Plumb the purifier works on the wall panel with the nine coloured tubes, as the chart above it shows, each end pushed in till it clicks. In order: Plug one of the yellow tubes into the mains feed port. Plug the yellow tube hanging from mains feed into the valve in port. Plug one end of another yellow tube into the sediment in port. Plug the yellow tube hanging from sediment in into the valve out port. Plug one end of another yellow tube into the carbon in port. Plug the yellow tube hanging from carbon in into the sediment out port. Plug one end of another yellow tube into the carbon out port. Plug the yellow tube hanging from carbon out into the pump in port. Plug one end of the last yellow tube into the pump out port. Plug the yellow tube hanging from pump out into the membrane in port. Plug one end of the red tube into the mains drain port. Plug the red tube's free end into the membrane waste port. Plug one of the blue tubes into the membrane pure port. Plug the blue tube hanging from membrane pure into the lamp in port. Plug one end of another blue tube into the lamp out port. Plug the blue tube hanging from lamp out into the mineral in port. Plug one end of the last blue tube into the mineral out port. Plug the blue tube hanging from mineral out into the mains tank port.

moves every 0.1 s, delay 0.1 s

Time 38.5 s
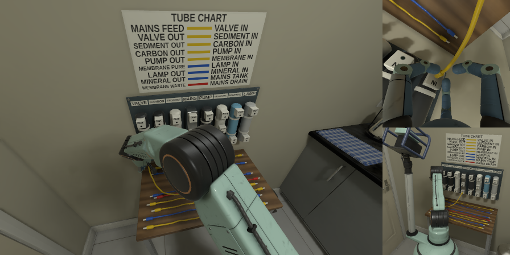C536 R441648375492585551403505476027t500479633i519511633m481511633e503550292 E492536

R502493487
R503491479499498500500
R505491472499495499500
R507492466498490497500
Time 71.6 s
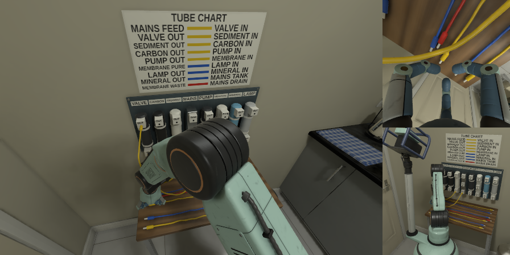C536 R452674335484598513524517404026t500479632i518510633m482511633e506546290 E492536

R504524505499500501500
R505528506
R504527505
R502521503500499500500
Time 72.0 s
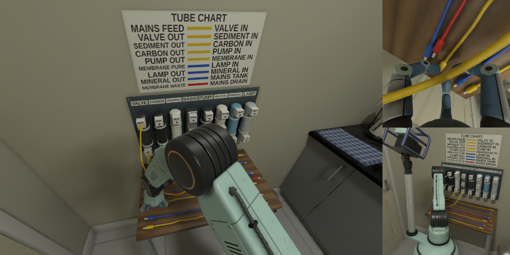C536 R454685337483598512524516404026t500479632i518510633m482511633e503553295 E492536

R500514502
R500509501
R500505501
R500502500
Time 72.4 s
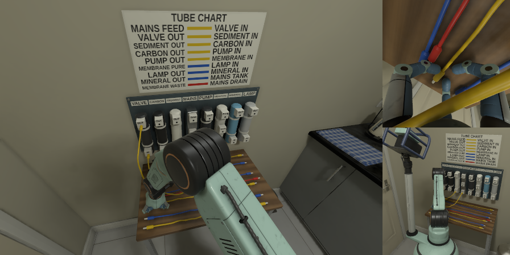C536 R454689338483598512525516405025t500479632i517510632m482511633e502556297 E492536

hold
hold
Ri502501501
Ri502501502
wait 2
Rt500505500i497498501m504498500
R498501500
Ri497498501m504498500
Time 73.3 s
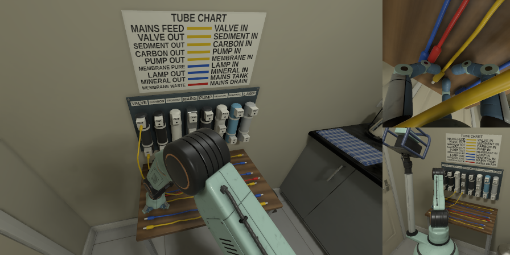C536 R454689338483598512525516405021t500482633i516509632m483510633e502556297 E492536

Rt500504500i496498501m504497500
Rt500499500m504497500
R500501500i496498501m500499500
Ri496498500
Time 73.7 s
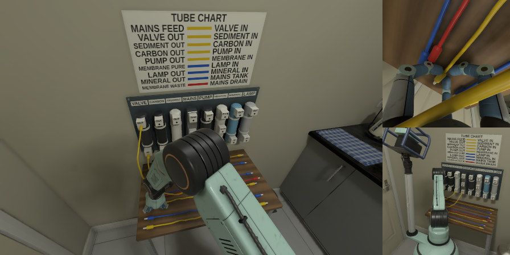C536 R454689338483598512525516405014t500483633i512507632m487508633e502556297 E492536

Ri496498501
R499501500i496498501
Ri496498501
Ri496498500
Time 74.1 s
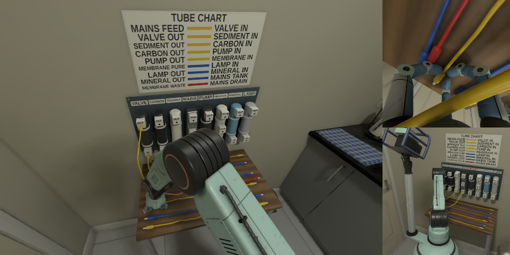C536 R454689338483598512525516405011t500483633i507504632m486508633e502556297 E492536

Ri496498500
R500501501i496497500
Ri496497500
Rt500512493i487492487m515491488
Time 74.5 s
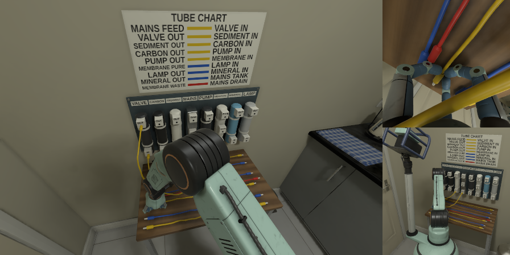C536 R454689338483598512525516405009t500482633i503502633m486508633e502556297 E492536

Rt500523483i476486469m527485472
Rt500529473i471483452m531482460
Rt500526478i472484460m527485468
Rt500522483i474485468m524486474
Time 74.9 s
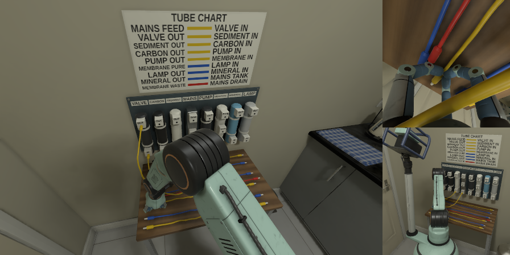C536 R454689338483598512525516405001t500486630i502502631m492504630e502556297 E492536

Rt500520485i475485471m522487476
R500500499t500521485m523487476
R500497499t500521484i474484470m523487475
R500494499
